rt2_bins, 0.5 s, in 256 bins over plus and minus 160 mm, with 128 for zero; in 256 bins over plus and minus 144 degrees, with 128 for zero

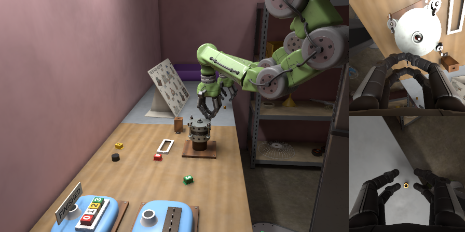R 477 -452 68, -5 -34 -94, -99 13 0, 30, tips 18 -23 146, 18 23 146, -18 23 146, -18 -23 146. L 382 44 149, 0 -11 -99, 100 1 0, 0, tips 19 3 145, 18 -8 146, -18 -4 144, -18 4 145. Base. Camera -29 1008 563, 48 -79 -37, -86 -51 -4

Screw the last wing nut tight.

0 128 128 128 128 128 128 194 128 128 128 128 128 128 128 128 128 128 128 128 122 132 128 128 128 72 255 128 128 128 128 128 128 128 128 128 128 128 128 128 128 128
